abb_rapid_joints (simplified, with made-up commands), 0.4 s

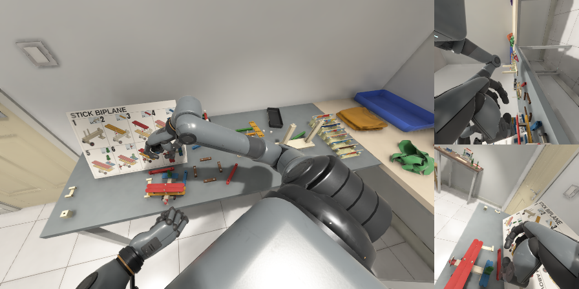R joints 19 44 -23 135 53 -79 18, 480 -90 183, -3 12 -99, 74 67 6, 7, tips 17 30 107, 25 63 109, 6 44 75, -13 40 66. L joints 1 64 -65 137 -26 -1 -4, 314 -25 105, 68 -51 -53, 41 86 -30, 9, tips 17 -29 108, 26 -64 109, 6 -44 75, -13 -40 66. Torso joints 637. Base. Camera 111 -49 609, 52 -41 -75, -62 -78 0
T_ROB_R: MoveAbsJ [19.4,44.4,-23.0,134.6,53.0,-78.7,17.6], v10, fine, tool0;
T_ROB_R: g_MoveTo 7.2;
T_ROB_R: Set_thumb [17.1,29.8,107.2];
T_ROB_R: Set_index [25.4,63.2,109.1];
T_ROB_R: Set_middle [5.6,43.7,74.8];
T_ROB_R: Set_ring [-13.1,40.5,66.4];
T_ROB_L: MoveAbsJ [1.2,63.5,-65.3,136.8,-26.3,-1.0,-4.5], v10, fine, tool0;
T_ROB_L: g_MoveTo 8.6;
T_ROB_L: Set_thumb [17.0,-29.0,107.8];
T_ROB_L: Set_index [25.5,-64.3,109.3];
T_ROB_L: Set_middle [5.6,-43.9,75.3];
T_ROB_L: Set_ring [-13.1,-40.4,66.4];
Set_torso [636.8];
Set_base [0.0,0.0,0.0];

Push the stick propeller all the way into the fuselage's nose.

T_ROB_R: MoveAbsJ [19.5,44.4,-23.0,134.5,53.1,-78.9,17.7], v10, fine, tool0;
T_ROB_R: g_MoveTo 7.4;
T_ROB_R: Set_thumb [17.3,29.8,108.1];
T_ROB_R: Set_index [25.7,64.0,109.2];
T_ROB_R: Set_middle [5.6,43.7,75.0];
T_ROB_R: Set_ring [-13.2,40.6,65.7];
T_ROB_L: MoveAbsJ [0.7,63.8,-65.7,138.0,-27.5,-1.6,-4.0], v30, fine, tool0;
T_ROB_L: g_MoveTo 8.7;
T_ROB_L: Set_thumb [16.9,-28.9,107.8];
T_ROB_L: Set_index [25.8,-64.3,109.2];
T_ROB_L: Set_middle [5.6,-43.9,75.2];
T_ROB_L: Set_ring [-13.3,-39.9,65.7];
